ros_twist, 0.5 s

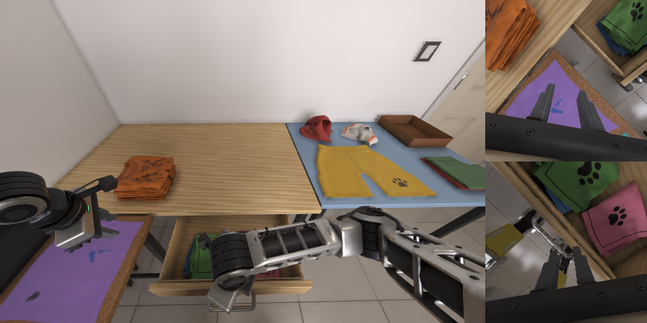R 219 20 831, 2 0 -100, 89 -46 2, 23. L 322 338 928, 27 0 -96, -82 -52 -23, 36. Base. Head 0 42. Camera 124 0 1329, 74 0 -67, 0 -100 0

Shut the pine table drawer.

right_twist: {linear: {x: -0.043, y: -0.004, z: -0.028}, angular: {x: -0.01, y: -0.01, z: 0.59}}
right_gripper: {position: 0.027}
left_twist: {linear: {x: 0.000, y: 0.000, z: 0.000}, angular: {x: 0.00, y: 0.00, z: 0.00}}
left_gripper: {position: 0.036}
cmd_vel: {linear: {x: 0.000, y: 0.000}, angular: {z: 0.000}}
head: {pan: 0.00, tilt: 0.00}
